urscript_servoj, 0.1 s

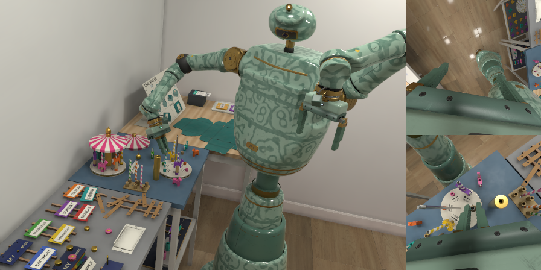R joints 19 76 -52 98 125 -69 98, 287 -371 121, -12 50 -86, 97 23 0, 14. L joints 9 140 0 125 161 -83 47, 300 350 502, 0 0 -100, 0 -100 0, 110. Torso joints 467. Base. Camera 1250 880 948, -62 -66 -42, -76 65 11
servoj([0.3240, 1.3309, -0.9059, 1.7047, 2.1827, -1.2095, 1.7064]) # right
rq_move(224) # right
servoj([0.1582, 2.4445, 0.0038, 2.1838, 2.8126, -1.4492, 0.8245]) # left
rq_move(0) # left
set_torso([0.467])
set_base([0.000, 0.000, 0.0000])

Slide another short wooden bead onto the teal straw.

servoj([0.3049, 1.2407, -0.9212, 1.5969, 2.1368, -1.1857, 1.6474]) # right
rq_move(232) # right
